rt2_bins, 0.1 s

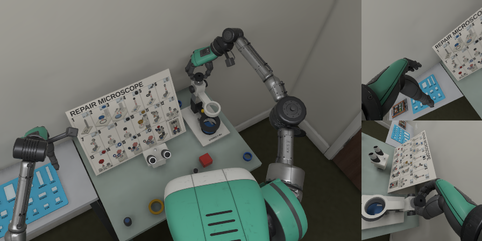R 646 -299 250, 1 0 -100, 44 90 0, 31, tips 15 24 124, 24 70 126, 6 70 125, -10 42 56, -22 42 51. L 540 296 341, 0 0 -100, -100 0 0, 96, tips 15 12 123, 21 -106 124, 4 -106 125, -13 -107 122, -28 -104 102. Base. Camera -44 184 1229, 47 -27 -84, -48 -88 2

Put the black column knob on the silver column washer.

0 128 128 126 128 128 128 212 128 128 128 128 128 128 128 128 128 128 128 128 128 128 128 128 128 128 128 128 128 0 128 128 128 128 128 128 128 128 128 128 128 128 128 128 128 128 128 128
